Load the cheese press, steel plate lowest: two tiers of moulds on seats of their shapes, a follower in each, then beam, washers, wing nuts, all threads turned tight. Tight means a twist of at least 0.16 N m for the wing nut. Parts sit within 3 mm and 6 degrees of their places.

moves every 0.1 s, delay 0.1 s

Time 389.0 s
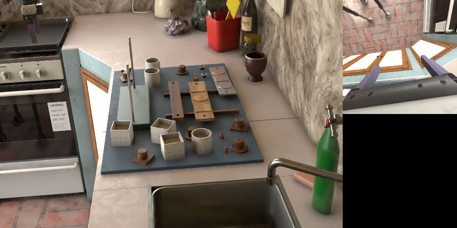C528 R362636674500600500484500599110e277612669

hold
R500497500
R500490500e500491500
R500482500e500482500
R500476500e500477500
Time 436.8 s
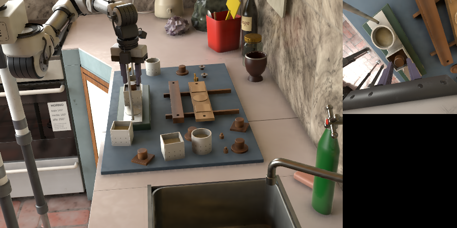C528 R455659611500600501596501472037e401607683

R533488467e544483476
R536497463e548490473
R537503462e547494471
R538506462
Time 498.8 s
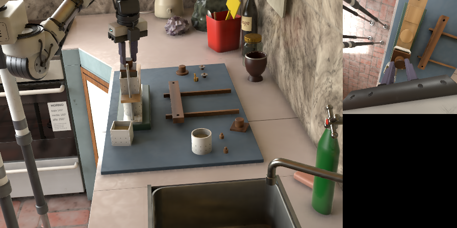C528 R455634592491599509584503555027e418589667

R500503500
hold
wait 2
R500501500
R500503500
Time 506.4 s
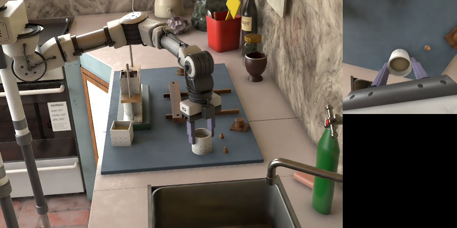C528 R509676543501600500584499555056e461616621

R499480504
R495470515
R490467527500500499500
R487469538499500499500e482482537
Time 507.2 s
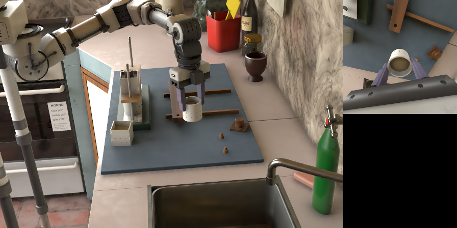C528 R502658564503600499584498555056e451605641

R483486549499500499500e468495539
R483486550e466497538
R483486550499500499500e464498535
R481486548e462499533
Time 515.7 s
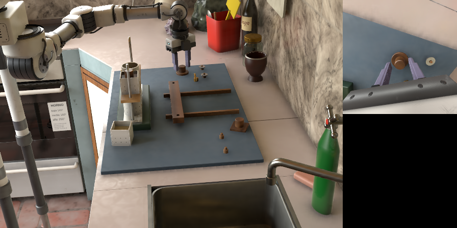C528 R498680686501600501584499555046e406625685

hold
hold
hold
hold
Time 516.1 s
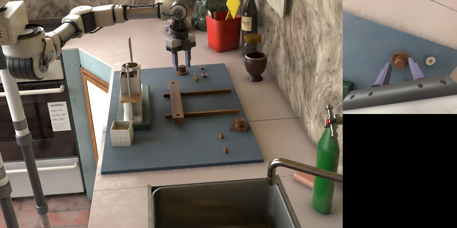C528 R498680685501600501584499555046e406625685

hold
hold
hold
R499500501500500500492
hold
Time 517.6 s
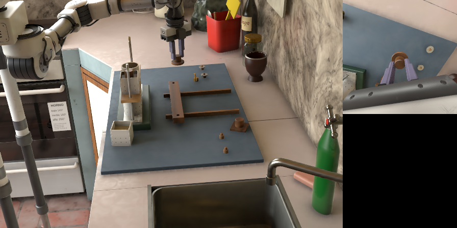C528 R493664677501600503584498555027e402617685

R477475459502500501500e489483499
R477476458502500501500e490483498
R477476458503500501500e493481496
R477476457503500501500e495480495
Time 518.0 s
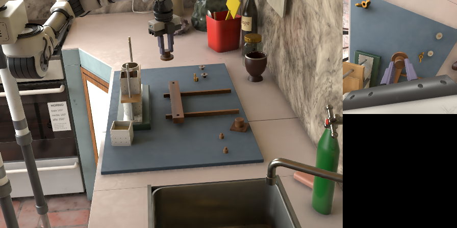C528 R483653660501600507584495554027e397609685

R477476457502500501500e497480494
R477477458502500501500e499479493
R476477458502500501500e501478491
R476477457503500501500e503478490
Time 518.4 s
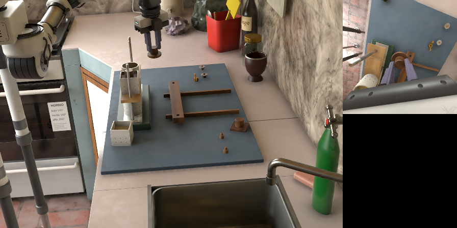C528 R472642642501599511584493554027e395600682

R477478456503500501500e505477488
R477480456503500501500e508478487
R477485457502500501500e517492491
R480495463502500500500e519500494
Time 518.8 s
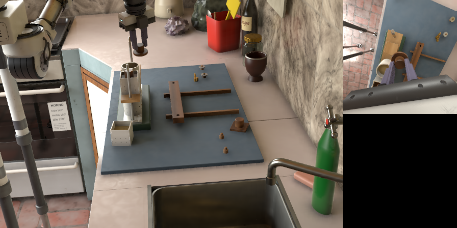C528 R461633624500599516584491554027e397590677

R485506472e514498494
R491512483
R496512493500500501500
R499508499
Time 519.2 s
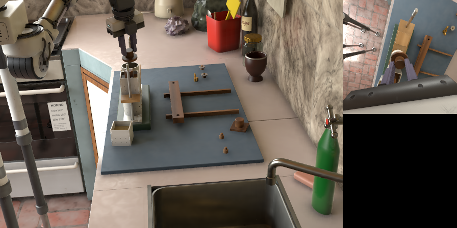C528 R454634612500598519584490553027e402589675

hold
hold
hold
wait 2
R501502500
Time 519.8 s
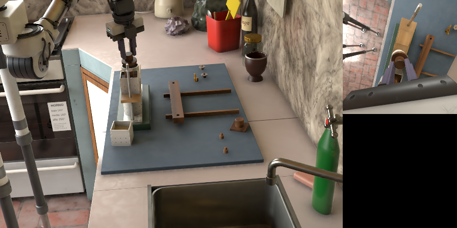C528 R454636612500598519584490553027e403590675

R501504499
R500505497
R500504496
R500504498497500500500
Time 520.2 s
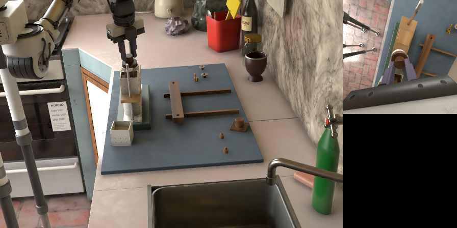C528 R454638611500598519584490553027e404590675

R500504500493500499500
R500503502491500499500
R500503503491500499500
R500503502491500499500
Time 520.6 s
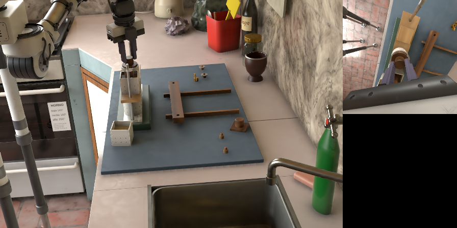C528 R454639611500600509584495554027e402595678

R500504502492500500500
R500505501495500500500
R500505500
R500505500e498499500
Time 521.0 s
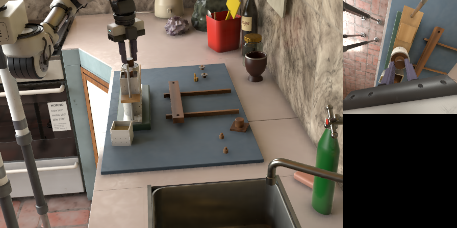C528 R454641612500600499584500554027e399602682

R500506500
R500506501
hold
R500500500
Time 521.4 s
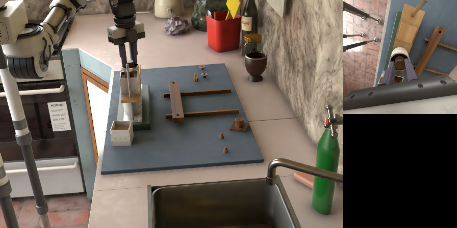C528 R454643612500600500584500555027e399602682

hold
hold
hold
hold
hold
R500500500500500500510
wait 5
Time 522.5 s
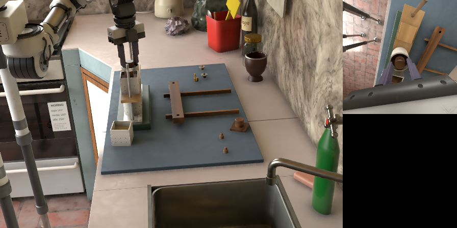C528 R454643612500600500584500555037e399602682

R500499500
R500491499
R500481497500498500539
R499473488500493500500
R498471476500488500500
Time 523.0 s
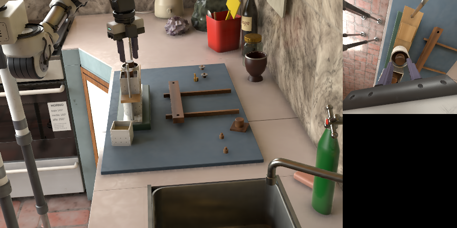C528 R454636609501600500581500558038e400598680

R498474467500484500500e518476483
R497481463500482500500e523480482
R497487462500481500500e527486481
R497489462500481500500e531492481
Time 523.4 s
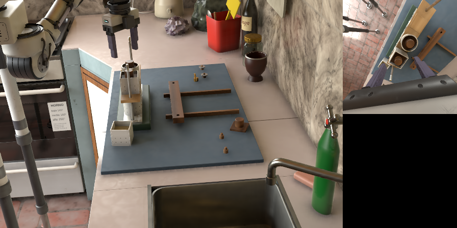C528 R453627596501600500566499575076e406590674

R497490462499480500500e534497480
R497490462499480501500e535497478
R497493463500481501500e534498476
R497498463500481500500e534500474
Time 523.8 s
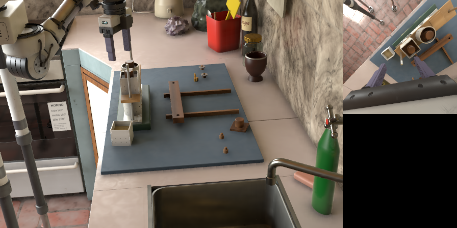C528 R451623580500600500542500591076e420587665

R498512464500481500500e537511476
R497527466499483500500e535516478
R498541473499486500500e526516485
R499550481499490500500e525527491
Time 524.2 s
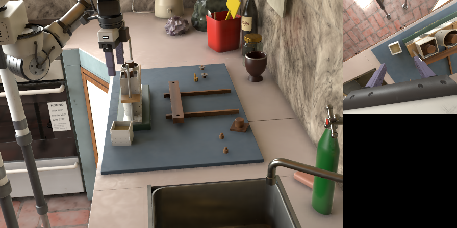C528 R449631565500600500517500599076e434591654

R499554488500494500500e522531496
R499555493500497500500e514525499
R499549496499498500500
R499541498
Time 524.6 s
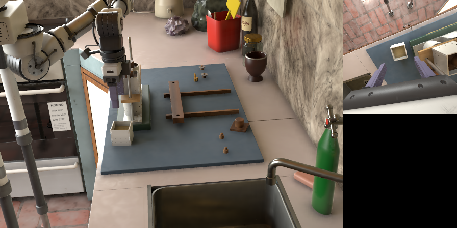C528 R448656560500600501508499600076e444603651

R500529500
R500519500
R500509500
R500503500
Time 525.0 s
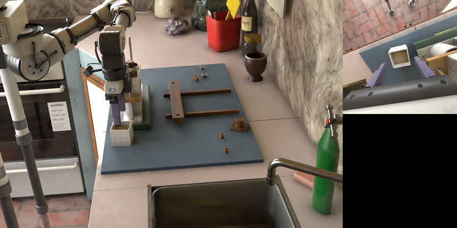C528 R449665560500600500508500600076e445607651

hold
hold
hold
R500507500
R501516500
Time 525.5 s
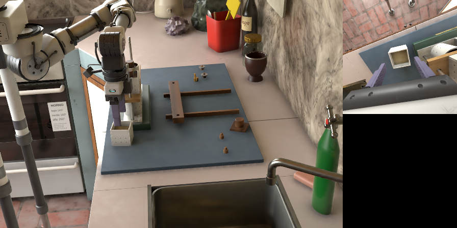C528 R449666560500600500508500600076e445608651

R501521500
R500521500e502505499
R500517500e501502499
R500512501e501504499
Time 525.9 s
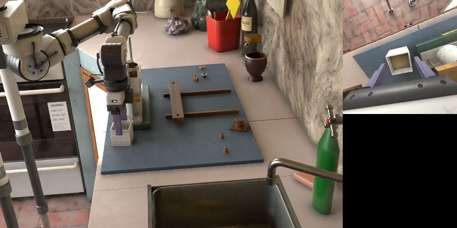C528 R449675560500600500508500600076e446611651

R500507500e501504500
Re501502499
hold
R500500500500500500473
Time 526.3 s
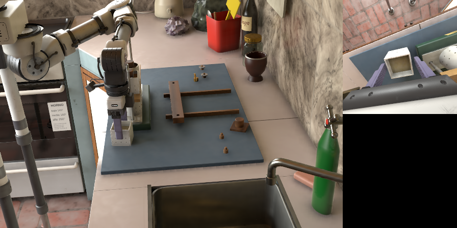C528 R449677560500600500508500600076e447612651

hold
hold
hold
hold
hold
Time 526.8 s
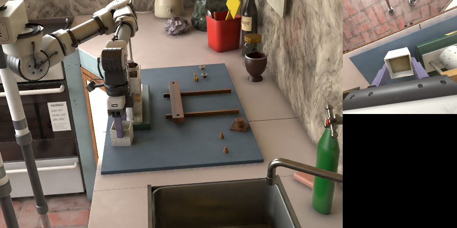C528 R449677560500600500508500600058e447612651

hold
hold
R500490500
R501478501
R503463502500501500500
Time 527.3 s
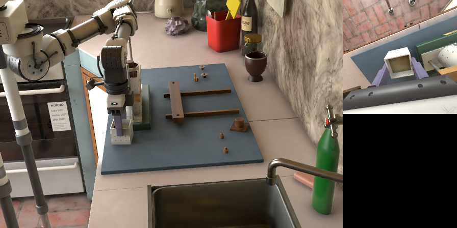C528 R449674560500600500508500600057e447611651

R505452503500502499500
R510448505501504499500
R516449509501507500500e491483502
R524455514501511500500e492489504
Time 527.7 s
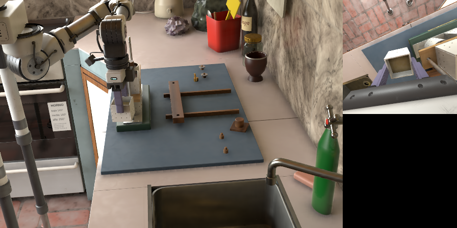C528 R452654562501600500512499599057e444605652

R531462519501514499500e494496505
R538473522501517499500e498504505
R541483523501518499500e500509505
R541489524501519498500e495500506
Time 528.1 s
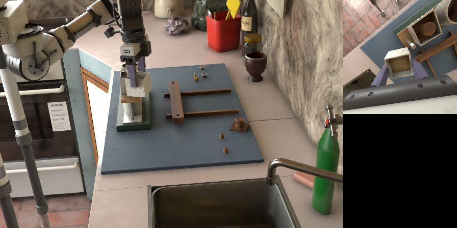C528 R466639570501600501534499594057e441603654

R537492526501519498500e491494507
R529492528501518498500e491499509
R520492529500518498500e490504512
R509491531500519498500e481496517
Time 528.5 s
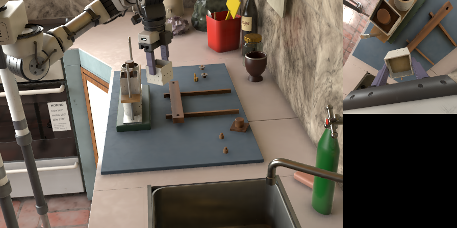C528 R481635580504600501559497581057e439603657

R498491532500519498500e475494521
R486491534501519498500e471499525
R477492536501519499500e463497527
R473492537500519499500e458497527
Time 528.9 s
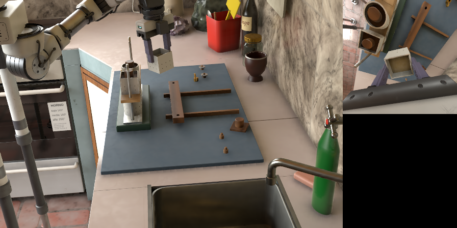C528 R477631597507600499581495558057e425602669

R471491537500518499500e452495526
R470491538500518499500e452500524
R470492538500519500500e451500520
R470495537499519500500e448500517
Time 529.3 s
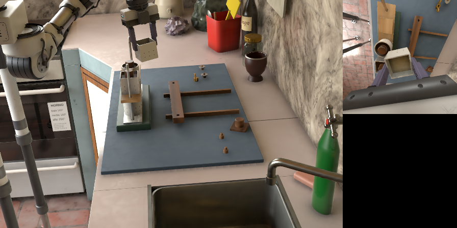C528 R467628612508600497593494537057e410602678

R470501536499518499500e446503515
R473515533500517499500e448507512
R477528528500515500500e456519512
R485534519500509500500e470520508
